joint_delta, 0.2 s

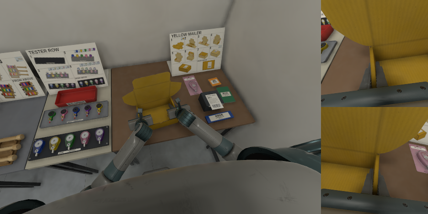R joints 1 25 -33 113 -8 -58 39, 570 -185 20, 75 7 -65, 10 -99 0, 9. L joints 4 7 -47 106 -32 -74 55, 545 38 20, 75 8 -66, 10 -99 0, 10. Torso joints 901. Base. Head -12 58. Camera 120 -16 761, 52 -11 -85, -21 -98 0

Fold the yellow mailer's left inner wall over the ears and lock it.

R496497500493491511502495 L488505491483450538536499 B500500500
